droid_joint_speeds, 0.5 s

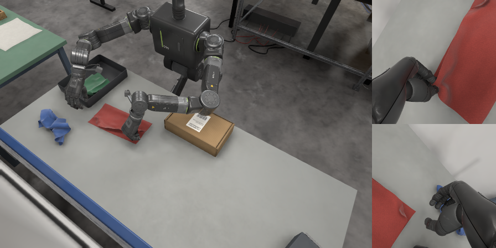R joints 81 34 -59 88 57 -81 31, 618 -159 962, 0 0 -100, 97 25 0, 28, tips 15 25 124, 21 68 125, 4 69 125, -12 69 122, -27 71 109. L joints 81 28 -68 83 65 -85 29, 570 116 879, -27 10 -96, -90 33 29, 0, tips 14 -46 123, 23 -51 126, 3 -44 124, -13 -47 122, -28 -49 110. Torso joints 232. Base. Camera 1019 671 1883, -51 -31 -80, -55 83 3

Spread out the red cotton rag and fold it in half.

[0.00, 0.00, 0.00, 0.00, 0.00, 0.00, 0.00, 0.70, 0.000, 0.000, 0.000, 0.000, 0.000, 0.000, 0.000, 0.000, 0.000, 0.000, 0.000, 0.000, 0.000, 0.000, 0.000, -0.13, 0.15, 0.01, 0.27, -0.29, 0.22, 0.29, 1.00, 0.000, 0.000, 0.000, 0.000, 0.000, 0.000, 0.000, 0.000, 0.000, 0.000, 0.000, 0.000, 0.000, 0.000, 0.000, 0.000, 0.000, 0.000, 0.000]
